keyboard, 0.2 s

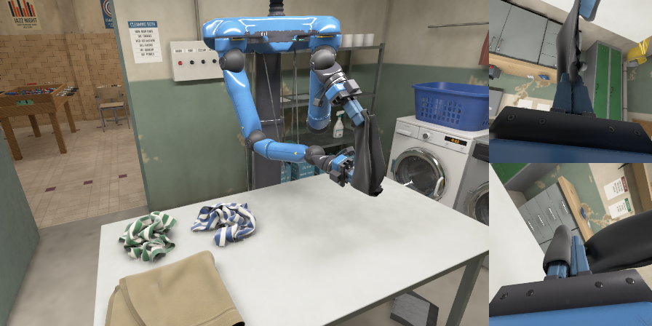R 374 426 800, 57 14 -81, -17 -94 -28, 8. L 336 222 823, 41 70 -59, 82 0 58, 7. Base. Camera 1476, -1 39 92, 100 3 0

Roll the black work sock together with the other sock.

R> i9 e2 l13 x8 L> d1 f6 s1 i1 x2
